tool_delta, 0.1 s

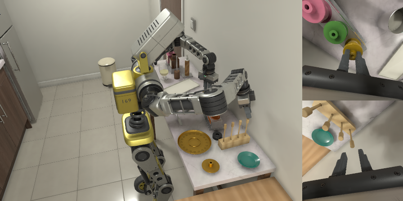R 409 737 888, 32 94 -11, 32 0 95, 30. L 278 803 1210, 0 100 1, -65 -1 76, 16. Base. Camera 923, -5 58 82, 100 8 0

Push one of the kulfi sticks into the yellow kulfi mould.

R498501502 L498500517500498500484 B500500500
